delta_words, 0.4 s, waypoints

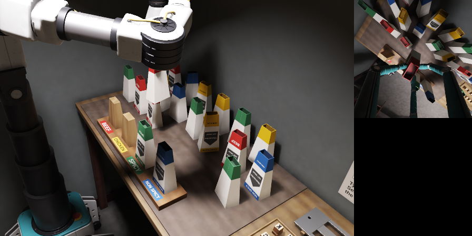R -53 471 1011, 0 100 0, 69 0 -72, 33, tips 0 -25 199, 18 12 199, -18 13 198. Base. Camera 1616, 2 58 82, 100 -3 0

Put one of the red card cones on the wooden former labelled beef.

R left 70 away 20 ccw 38 tipleft 1 close 14t500506499i496495499m503497499 B500500500
